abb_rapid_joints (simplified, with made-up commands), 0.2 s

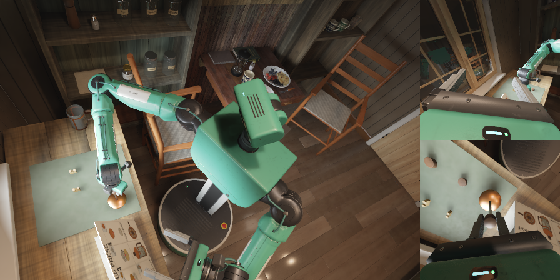R joints 64 67 -87 127 68 -79 41, 424 -305 192, 2 -1 -100, -35 94 -1, 28. L joints 42 14 -10 134 -111 77 -22, 489 47 615, 40 -91 -7, -85 -34 -40, 110. Torso joints 754. Base. Camera 565 76 1311, -52 -22 -83, -67 70 24
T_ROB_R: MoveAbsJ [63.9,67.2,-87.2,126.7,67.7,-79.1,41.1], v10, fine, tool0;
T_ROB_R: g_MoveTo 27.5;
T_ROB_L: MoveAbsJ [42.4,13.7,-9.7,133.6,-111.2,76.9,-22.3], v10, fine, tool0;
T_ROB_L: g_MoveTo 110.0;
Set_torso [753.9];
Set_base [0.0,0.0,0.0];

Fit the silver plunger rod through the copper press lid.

T_ROB_R: MoveAbsJ [61.4,67.4,-84.5,126.6,67.8,-79.1,63.6], v60, fine, tool0;
T_ROB_R: g_MoveTo 20.0;
Set_base [0.0,0.1,0.0];
